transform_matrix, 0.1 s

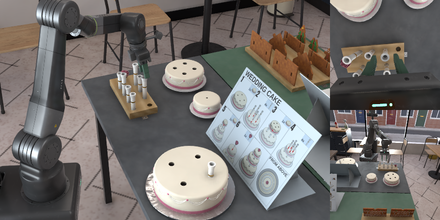R 424 422 936, 16 6 -99, 31 -95 0, 42. Base. Camera 387 -1152 1913, 6 80 -60, 100 -7 0
matrix: 0.936 0.313 0.162 0.424 0.307 -0.950 0.056 0.422 0.172 -0.002 -0.985 0.936; gripper: 0.042
base: 0.000 0.000 0.000

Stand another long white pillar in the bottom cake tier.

matrix: 0.936 0.312 0.163 0.424 0.307 -0.950 0.057 0.422 0.172 -0.003 -0.985 0.920
